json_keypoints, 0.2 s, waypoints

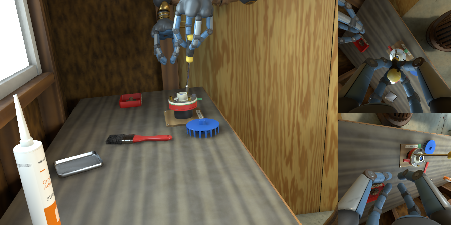R 632 -530 1145, 5 42 -90, 77 57 31, 30, tips 0 -25 179, 24 0 179, 0 25 179, -25 0 179. L 579 -308 1232, 12 -24 -96, -99 -2 -12, 23, tips 0 21 177, 23 0 178, 0 -21 177, -22 0 177. Base. Camera 863 868 1383, -14 -94 -32, -98 18 -9
{"right": {"points": [626.5, -581.2, 1253.9, 613.3, -544.5, 1137.7, 651.5, -516.3, 1153.0], "thumb": [0.0, -24.9, 178.8], "index": [24.5, 0.1, 178.8], "middle": [0.4, 24.6, 179.0], "ring": [-24.8, -0.1, 178.6]}, "left": {"points": [564.7, -279.0, 1347.4, 557.7, -308.8, 1229.4, 600.3, -308.0, 1234.5], "thumb": [0.0, 21.1, 176.8], "index": [23.2, 0.1, 177.8], "middle": [0.5, -21.4, 176.8], "ring": [-22.5, -0.4, 177.3]}, "base": [0.0, 0.0, 0.000]}

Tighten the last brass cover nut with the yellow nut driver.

{"right": {"points": [625.9, -581.7, 1253.3, 613.2, -544.9, 1137.1, 650.9, -517.0, 1152.3], "thumb": [0.0, -24.3, 178.8], "index": [24.1, 0.1, 178.8], "middle": [0.4, 24.2, 179.0], "ring": [-24.5, -0.1, 178.5]}, "left": {"points": [574.9, -301.3, 1351.2, 570.7, -321.8, 1232.1, 599.4, -324.8, 1235.1], "thumb": [0.0, 4.2, 166.9], "index": [-6.8, 0.9, 158.8], "middle": [-1.6, 4.6, 160.8], "ring": [4.5, -0.1, 160.4]}, "base": [-0.1, -0.1, 0.001]}
